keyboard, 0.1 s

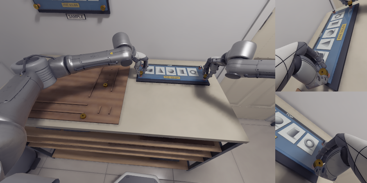R 405 456 536, 0 100 -1, 8 1 100, 18, tips 16 34 134, 26 68 135, 7 68 135, -12 46 60. L 20 457 567, 0 100 0, -73 0 -68, 17, tips 16 -33 134, 26 -66 135, 6 -67 135, -11 -47 60. Base. Camera 509, 0 75 67, 100 0 0

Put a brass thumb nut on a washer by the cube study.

R> e10 x15 L> e10 x15
